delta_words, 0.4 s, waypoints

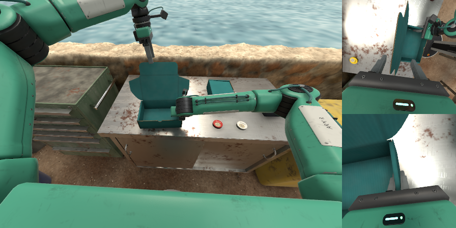R 53 514 443, -2 85 53, 100 0 3, 9. L -93 235 560, 15 99 -8, 4 -9 -100, 70. Base. Head 3 49. Camera 1437, 0 75 66, 100 0 0

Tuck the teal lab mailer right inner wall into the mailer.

R right 1 down 4 tipaway 1 close 9 L right 11 down 65 near 2 close 13 B500500500
